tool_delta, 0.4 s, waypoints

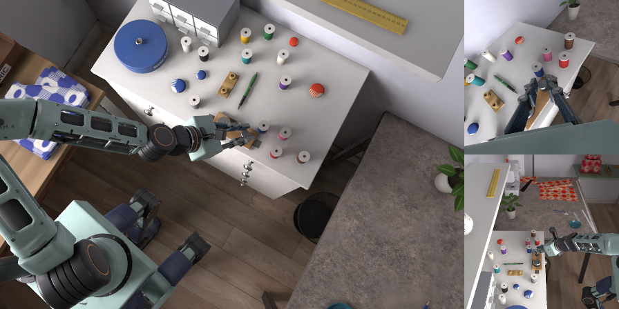R 30 925 230, 69 68 25, 32 2 -95, 23. Camera 1851, 0 98 18, 100 0 0

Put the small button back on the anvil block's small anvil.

R497499504500500499490
